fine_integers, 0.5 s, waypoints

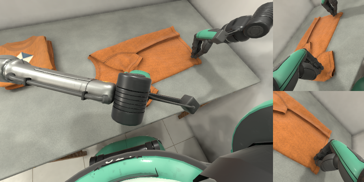R 447 -364 834, -8 -2 -100, 97 21 -8, 0, tips 13 43 123, 22 50 125, 3 50 125, -12 51 122, -28 52 109. L 313 -85 846, -4 2 -100, -92 39 5, 0, tips 12 -46 122, 22 -47 125, 3 -52 126, -12 -51 122, -28 -53 110. Base. Head -14 53. Camera 165 -18 1211, 41 -15 -90, -24 -97 5
44653,-36360,83355,-19377,-24071,1042,0,1340,4254,12338,2167,5000,12545,323,4975,12487,-1241,5098,12190,-2780,5247,10916,31329,-8536,84629,17188,-26021,-652,0,1186,-4598,12219,2232,-4737,12471,275,-5228,12608,-1244,-5088,12166,-2796,-5305,10965,0,0,0,-2484,9214

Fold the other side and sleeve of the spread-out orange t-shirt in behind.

44653,-36360,83355,-19455,-24149,806,911,1386,2921,12377,2332,6411,12728,319,6255,12649,-1241,5898,12190,-2880,6547,11016,31280,-8730,84429,17478,-25958,-458,1029,1181,-2972,12272,2492,-6363,12785,252,-6507,12726,-1244,-5988,12166,-2996,-6405,10965,38,17,-7,-2474,9198
